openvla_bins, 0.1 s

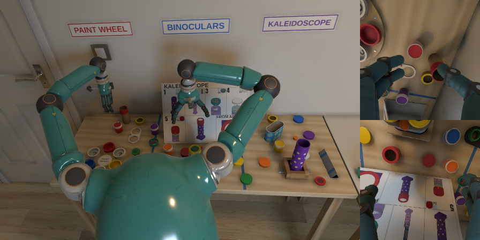R 44 -14 1146, 8 75 66, -99 15 -5, 126, tips 0 -75 146, 12 74 147, -12 74 147. L -352 -72 1351, 7 75 66, -8 -66 75, 50, tips 0 36 146, 12 -32 147, -12 -32 147. Base. Camera 984, -7 -74 -67

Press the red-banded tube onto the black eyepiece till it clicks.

128 128 128 128 128 128 255 128 128 128 128 128 128 128 128 128 133 124 136 126 112 114 103 128 128 128 128 128 128 128 128 128 128 128 128
